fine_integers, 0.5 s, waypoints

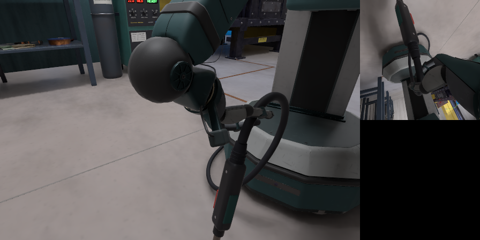R 488 -43 438, -77 63 -11, -37 -58 -73, 13, tips 22 27 125, 22 63 125, 5 47 113. Base. Camera 862 46 610, -72 -53 -45, -59 81 -2
48759,-4290,43813,-18348,-1205,11978,1338,2178,2659,12529,2212,6287,12505,488,4708,11347,0,0,0

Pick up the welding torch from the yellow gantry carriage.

47907,-5159,42013,-18732,357,11923,0,1969,2777,12511,2022,3982,11408,510,3905,10768,0,0,-1
